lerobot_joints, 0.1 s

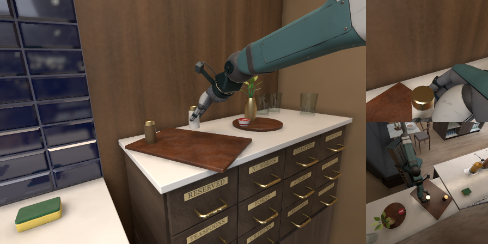R joints 50 7 95 25 54, 486 -446 87, 64 0 -77, 0 -100 0, 29, tips 15 24 124, 21 67 125, 4 69 125. Torso joints 477. Camera 355 189 228, 25 -94 -24, -97 -25 -5
{"j1.pos": 49.7, "j2.pos": 7.4, "j3.pos": 95.5, "j4.pos": 24.7, "j5.pos": 54.1, "grip.pos": 30, "thumb_x.pos": 15.1, "thumb_y.pos": 24.0, "thumb_z.pos": 124.2, "index_x.pos": 21.3, "index_y.pos": 67.4, "index_z.pos": 125.4, "middle_x.pos": 3.7, "middle_y.pos": 68.8, "middle_z.pos": 124.9, "t1.pos": 476.8}

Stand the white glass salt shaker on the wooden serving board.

{"j1.pos": 45.9, "j2.pos": 6.9, "j3.pos": 96.4, "j4.pos": 24.4, "j5.pos": 54.3, "grip.pos": 15, "thumb_x.pos": 16.3, "thumb_y.pos": 40.8, "thumb_z.pos": 119.8, "index_x.pos": 20.7, "index_y.pos": 55.5, "index_z.pos": 122.1, "middle_x.pos": 4.1, "middle_y.pos": 63.0, "middle_z.pos": 123.8, "t1.pos": 476.8}
